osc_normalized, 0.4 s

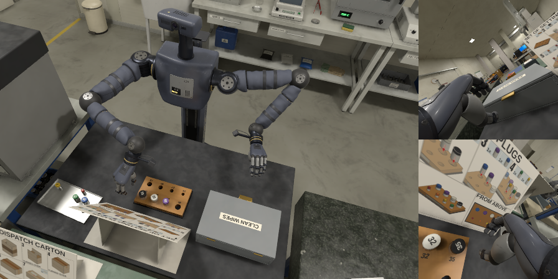R 614 -83 904, 1 0 -100, 95 -32 1, 35, tips 15 21 124, 24 72 125, 6 72 125, -10 40 66, -22 40 59. L 397 440 957, 70 15 -70, -68 -15 -72, 50, tips 15 -15 124, 21 -79 126, 4 -79 125, -12 -80 122, -27 -82 110. Base. Camera 1116 363 2005, -62 -12 -77, -27 96 6

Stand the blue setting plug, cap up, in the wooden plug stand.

[0.038, -0.468, 0.004, 0.002, -0.001, -0.213, 0.27, 0.000, 0.000, 0.000, 0.000, 0.000, 0.000, 0.000, 0.000, 0.000, 0.000, 0.000, 0.000, 0.000, 0.000, 0.000, 0.000, 0.000, 0.000, 0.000, 0.000, 0.000, -0.03, 0.000, 0.000, 0.000, 0.000, 0.000, 0.000, 0.000, 0.000, 0.000, 0.000, 0.000, 0.000, 0.000, 0.000, 0.000, 0.000, 0.000, 0.000]
